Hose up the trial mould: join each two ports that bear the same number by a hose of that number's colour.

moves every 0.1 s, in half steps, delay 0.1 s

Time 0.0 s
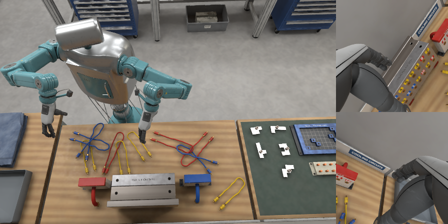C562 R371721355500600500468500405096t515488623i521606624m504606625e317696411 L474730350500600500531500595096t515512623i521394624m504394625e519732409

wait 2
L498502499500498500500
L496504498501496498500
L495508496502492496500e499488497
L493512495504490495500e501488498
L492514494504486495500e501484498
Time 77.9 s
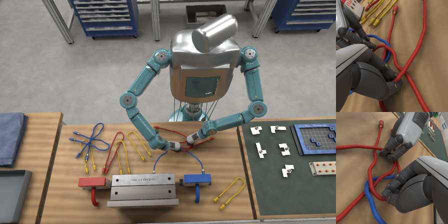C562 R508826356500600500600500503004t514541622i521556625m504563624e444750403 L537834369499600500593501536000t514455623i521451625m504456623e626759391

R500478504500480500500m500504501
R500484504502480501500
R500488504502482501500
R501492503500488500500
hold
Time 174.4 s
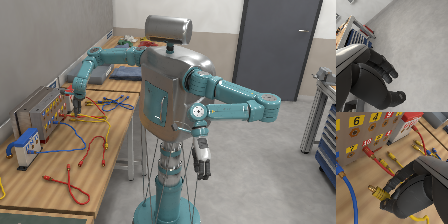C527 R373697621489598482487516598010t514532624i522557626m501557625e398625670 L536668462499600500470500595028t515475624i521432625m504432625e601617502

R461546531502530494500
R465544520501526496500
R471538511501522498500
R483524505500514500500
hold
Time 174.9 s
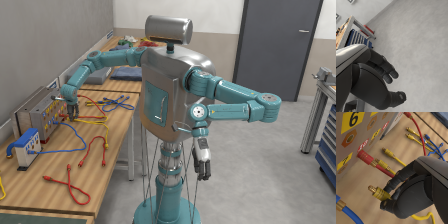C527 R365707626489598486509515598010t514532624i522557626m501557625e398630666 L536668462499600500470500595028t515475624i521432625m504432625e601617501

hold
hold
hold
R478498501499502497500
R460498501499502496500
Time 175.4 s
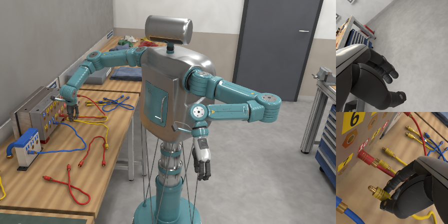C527 R364707626489598485510516598010t514532624i522557626m501557625e398630666 L536668462499600500470500595028t515475624i521432625m504432625e601617501

R451498502499502496500
R453498500499502496500
R463498502
R475498500500502500500
R478498501
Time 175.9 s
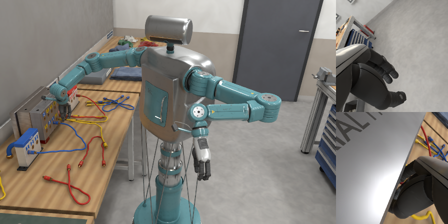C527 R353707627492599485512516598010t514532624i522557626m501557625e396630660 L536668462499600500470500595028t515475624i521432625m504432625e601617501

R481498500499502502500
R481498500499504502500
R479498499499506502500
R481498500
hold
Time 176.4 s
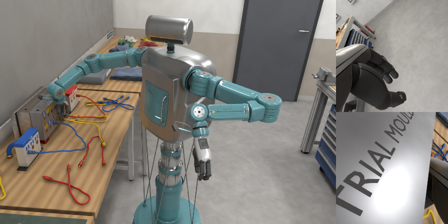C527 R350707626492599485515516598010t513532624i522557626m501557625e396631657 L536668462499600500470500595028t515475624i521432625m504432625e601617501

hold
hold
Rt507538483i497475488m504487494
Rt505521493i498488495m504495497
Rt503502499i499503499m502505499
Rt503495500i500508499m501509499
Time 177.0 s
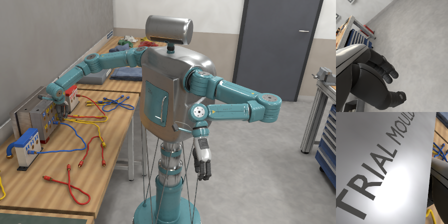C527 R350707626492599485515516598011t512533624i521559626m504559625e396631657 L536668462499600500470500595028t515475624i521432625m504432625e601617501

Rt504493501i500508500m500509500
Rt503493501i500507500m501507500
Rt501497500i500503500m500502500
hold
R506502500501496503500t499501500i500499500m500499501
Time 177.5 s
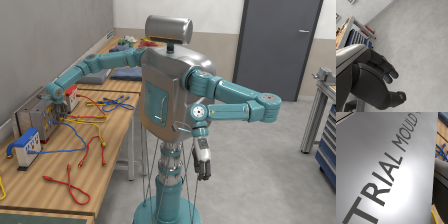C527 R349706626491598485515516597026t516526624i521568625m504567625e396631657 L536668462499600500470500595028t515475624i521432625m504432625e601617501

R515504499502490505500
R523504500502488507500
R528504499501486509500
R523504500500488506500
hold
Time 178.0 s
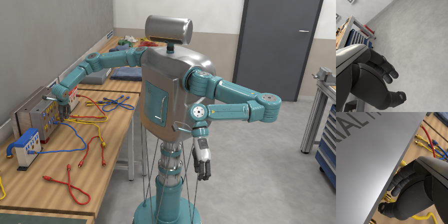C527 R354707626486598485504515599025t515527625i521567625m504567626e397630663 L536668462499600500470500595028t515475624i521432625m504432625e601617501

hold
hold
Rt500505500i500496500m500494500
hold
Rt500505500i500495500m500494499
Rt500505500i500495500m500494499
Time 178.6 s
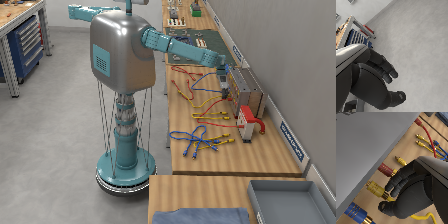C532 R602728667512598516504516401016t515531625i521564625m504562626e562650627 L409688818501600500537500407028t515475624i521432625m504432625e347637773

Rt500505500i500495500m500494500
Rt500505500i500495500
Rt500500499i500495500m500495500
Ri500499500m500494500
Rt500500499m500493499
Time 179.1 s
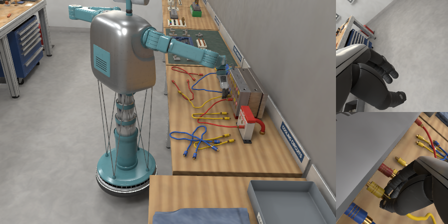C532 R602727667512598516504515401009t515533625i521558626m504556626e562650627 L409688818501600500537500407028t515475624i521432625m504432625e347637773

Ri500501500m500493499
Rt501508498i500494498m500495497
Rt503525490i499483493m501490494
Rt505540480i498474487m501485491
Rt506544476i498472485m502483490
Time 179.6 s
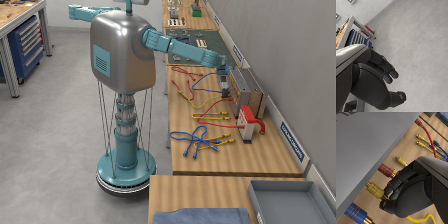C532 R602728667512598516504515401006t515533624i522555625m504553626e562650627 L409688818501600500537500407028t515475624i521432625m504432625e347637773

Rt506543476m500483490
Ri498473485
Rt506543476i498472485m501481490
Rt506543475i498471484
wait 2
R503498499499500506500t506545475i497471484m501481489e504492506
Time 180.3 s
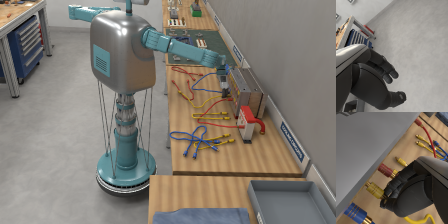C532 R602727667512598516504515401004t515534624i521554625m505553627e562650627 L409688818501600500537500407028t515475624i521432625m504432625e347637773

R505496498500500511500
R512496499500500509500
R516496498
R520494500501502498500t507545474i497470483m503480488
R526494501
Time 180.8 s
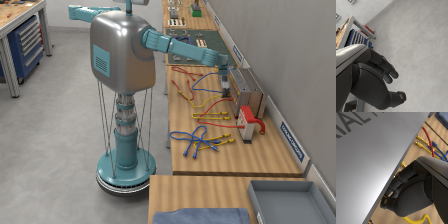C532 R603727666506599516503515401004t515534624i521554625m503553627e563649629 L408688818501600500537500407028t515475624i521432625m504432625e347637773

R530494500502502495500
R533494499
R529496499t506542478i498473485m503481490
R522498501t506538482i498476488m503483491
R506502501499500497500t505534485i498478490m503484492
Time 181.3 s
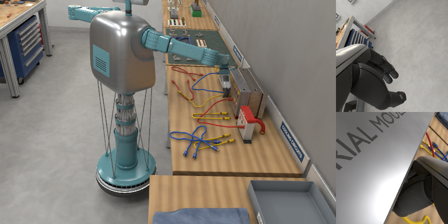C532 R604726666507598516502516401004t514534624i521553625m503553627e563649629 L408688818501600500537500407028t515475624i521432625m504432625e347637773

R493506501500500500500t504530488i499481492m502485493
R490506502t503526491i498484494m502487494
Rt503522493i499487495m503489495
R493502501499498502500t502517496i501491497m503491496
R495504502t501513497i502493498m502492496
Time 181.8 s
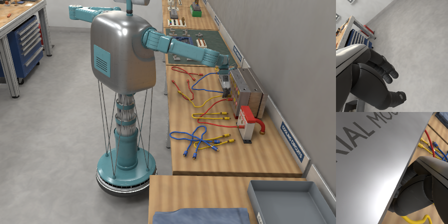C532 R604726666507598516502516401005t514533625i520553626m502552628e563649628 L409688818501600500537500407028t515475624i521432625m504432625e347637773

Rm502492496
hold
Rt501514496
R497502501500500500500t501509497i500498498m501498497
R497496501t500500499i500508500m500508498
R489476500497500501500t500494499i500513500m500516499
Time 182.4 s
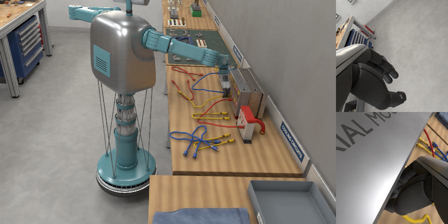C532 R604726667507598516503516401007t516533625i521556626m504555627e563649628 L409688818501600500537500407028t515475624i521432625m504432625e347638773

R472454499492498499500t499492499i500514499m500516498
R446442494483494499500i500509499m501510499
R425438482476486500500m501503499
R429428462479468502500
R446420439488450503500m500499500
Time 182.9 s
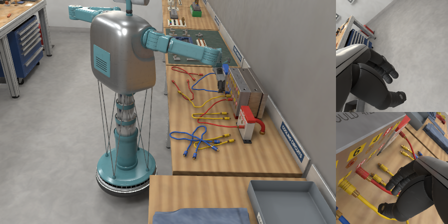C532 R590711662507600503515502401028t515525624i521569625m504569625e562644621 L409688818501600500537500407028t515475624i521432625m504432625e347637773

R461426426494442504500
R466438424496438505500
R469446425498438505500
R471452426498438505500
R471456426496440505500
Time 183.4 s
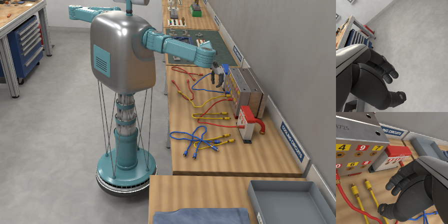C532 R581695643502600502565500424028t515525624i521569625m504568625e547636591 L409688818501600500537500407028t515475624i521432625m504432625e347637773

R472462431496442505500
R483470444497454503500e405496423
R495478461497466501500e428504451
R501490478497482501500
hold
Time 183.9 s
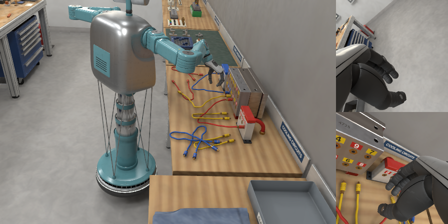C532 R577687630500600500588499452028t515525624i521569625m504568625e526635574 L409688818501600500537500407028t515475624i521432625m504432625e347637773

hold
R502500501500500500500
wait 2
B501501499
B504505496
B511512490
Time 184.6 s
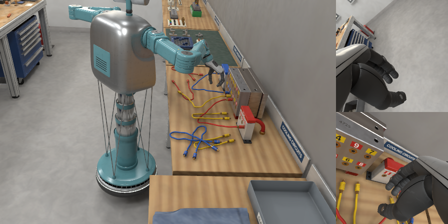C532 R577688630500600500588500453028t515525624i521569625m504568625e526635575 L409688818501600501537500407028t515475624i521432625m504432625e348637775

B519520482
B527529474
B533536468
B539541463
B542544460
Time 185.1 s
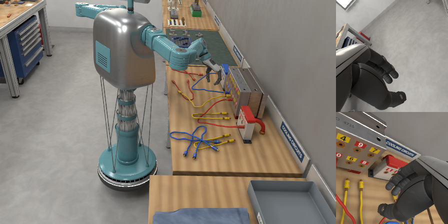C532 R572688637500600500583500445028t515525624i521569625m504568625e516635589 L422688840501600500528500404028t515475624i521432625m504432625e359637806

B544546458
B545547457
B545546458
R500500500 B542543460
B538539463
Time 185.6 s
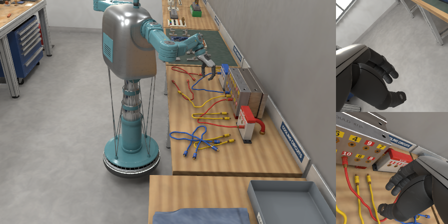C532 R567687652500600499574499432028t515525624i521569625m504568625e503635613 L451688876501600500513500401028t515475624i521432625m504432625e383637852

B533534468
B526528475
B518521482
B511512489
hold
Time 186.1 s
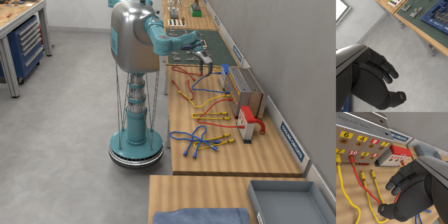C532 R565687662500600499566499425028t515525624i521569625m504568625e498635627 L472688896500600500503500400028t515475624i521432625m504432625e399637875

hold
hold
hold
hold
hold
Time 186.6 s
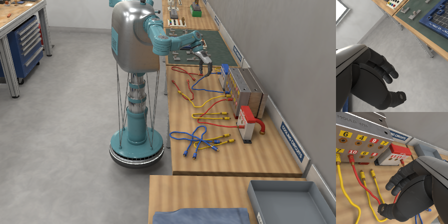C532 R565687661500600499566499425028t515525624i521569625m504568625e498635626 L472688896501600500503500400028t515475624i521432625m504432625e399637875

hold
hold
hold
R514522482501508498500
R533546460502516496500
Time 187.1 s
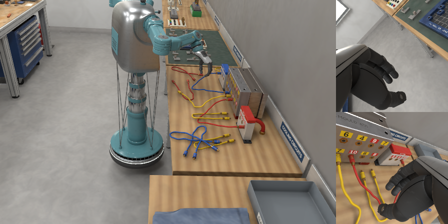C532 R565688661500600499566499425028t515525624i521569625m504568625e498635627 L472688896501600500502500400028t515475624i521432625m504432625e399637875

R548566440502524495500
R557576429502530495500
R563580421503534493500
R566580420503534493500
R566578420501534492500
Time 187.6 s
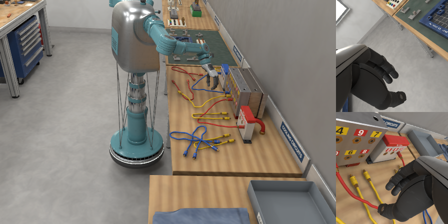C532 R579706644505600502545499411028t515525624i521569625m504568625e508635629 L473688896501600500502500400028t515475624i521432625m504432625e399637875

R562576423501532492500
R553574434501528492500
R542572449501522494500
R529564465498516495500
R519554476500510496500
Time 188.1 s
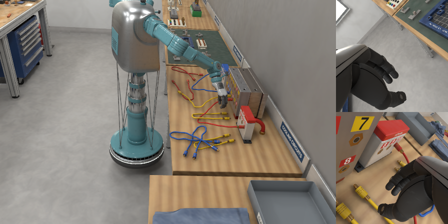C532 R593726627510599501522499402028t515525624i521569625m504568625e524639636 L473688896501600500502500400028t515475624i521432625m504432625e399637875

R510532487
hold
hold
hold
hold
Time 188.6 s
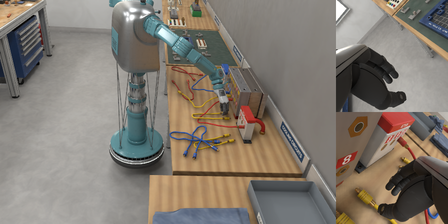C532 R595731624512599501519499402028t515525624i521569625m504568625e527641637 L472688896501600500502500400028t515475624i521432625m504432625e399637875

R510518502
R519536506499500497500
R521542507499498497500e534518526
R514538504e529514524
R510534502
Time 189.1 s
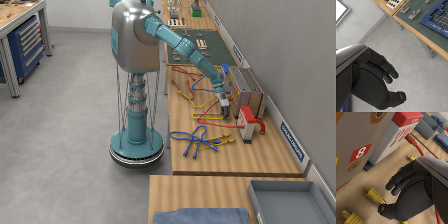C532 R599739625513599501520498402028t515525624i521569625m504568625e533644642 L473688896501600500502500400028t515475624i521432625m504432625e399637875

R506530501
R502520501
hold
hold
Rt500503500i500498500m500498500
R500502500t500505500i500496500m500495500
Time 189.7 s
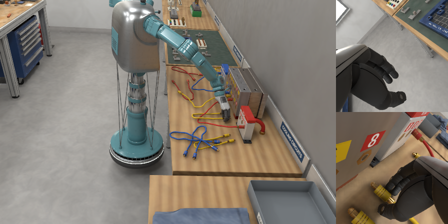C532 R599743626513599500520498402028t515525624i521569625m504568625e535646644 L472688896501600500503500400028t515475624i521432625m504432625e399637875

Ri500496500
Rt500504500i500496500m500495500
Rt500504500i500496500m500495500
Rt500504500i500496500
Rt500504500i500495500m500496500
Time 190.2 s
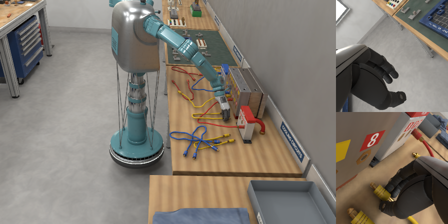C532 R599743625513599500520498402016t515531624i521563625m504561625e535647644 L472688896501600500502500400028t515475624i521432625m504432625e399637875

Rt500499500i500501500m500496500
Ri500501500m500496501
Rm500496500
Rt501509498i499494499m500499500
Rt503525492i499484495m500495497
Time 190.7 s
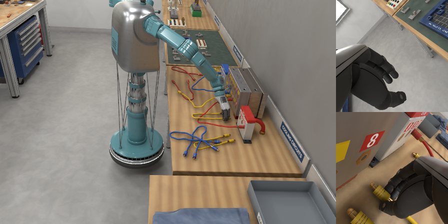C532 R599743625513599500520498402015t515530625i521563626m505557625e535646644 L472688896501600500502500400028t515475624i521432625m504432625e399637875

Rt505537483i499476490m500491495
Rt505539480i499474488m500488493
Rt505539480i496474488m500487494
R500504500m501486493
R500504500i497474488
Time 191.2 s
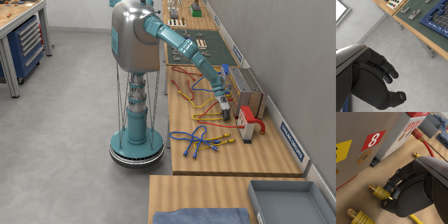C532 R600743626513599500520498402009t514534624i523560625m503558625e535647645 L472688896501600500502500400028t515475624i521432625m504432625e399637875

R500506500t507540479m501486493
hold
R500508500
hold
hold
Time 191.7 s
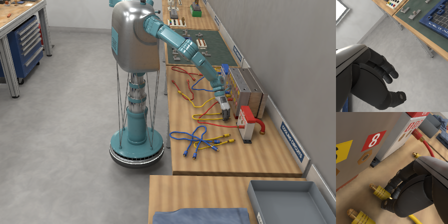C532 R600743626513599500520498402009t513534624i521560625m502557624e535647645 L472688896501600500503500400028t515475624i521432625m504432625e399637875

R494484499502500501500
R489460500
R486442498t507537481m502487494
R478434499t505531486i499479491m502489496
R470422500502498501500t506533485i499477490
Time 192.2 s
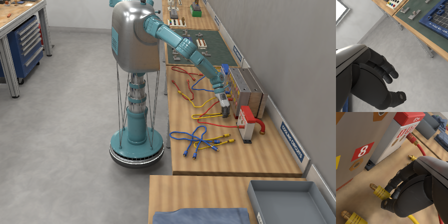C532 R597735626513599501520498402009t513534624i521560625m502557625e528641638 L473688896501600500502500400028t515475624i521432625m504432625e399637875

R462414503t506537482i499475489m502487494
R454408510504494495500t507540479i499472487m502485493
R450406519508488491500
R446400529513484486500t507540479e381488463
R444396539516480483500i500472487e376496474
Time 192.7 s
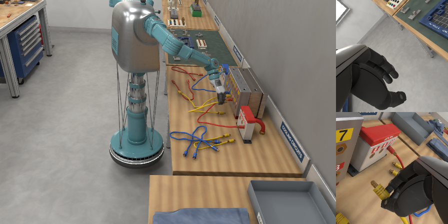C532 R586711629518598506526501403007t514535624i520560625m504555625e503635628 L473688896501600500502500400028t515475624i521432625m504432625e399637875

R442394542517478481500e377496485
R442392542519478482500e383496497
R445394546520478485500e389504504
R448394549520476485500
R452394553519476487500
